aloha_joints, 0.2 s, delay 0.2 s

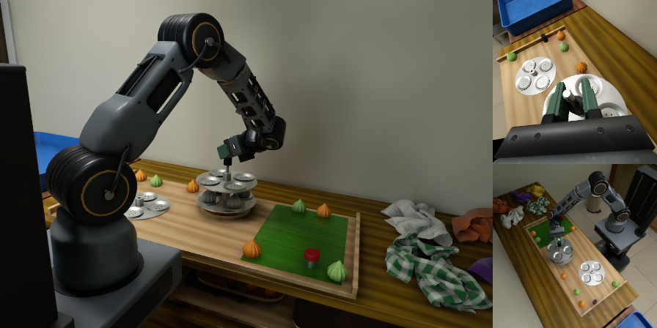R joints 24 33 100 67 73 50, 550 -40 198, 32 82 -48, 93 -37 -1, 22. Torso joints 508. Base. Camera -344 -404 466, 91 30 -30, 33 -94 7
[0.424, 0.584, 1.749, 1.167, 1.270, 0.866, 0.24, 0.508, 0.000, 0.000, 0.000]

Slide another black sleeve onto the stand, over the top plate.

[0.423, 0.630, 1.758, 1.184, 1.246, 0.814, 0.00, 0.508, 0.000, 0.000, 0.000]
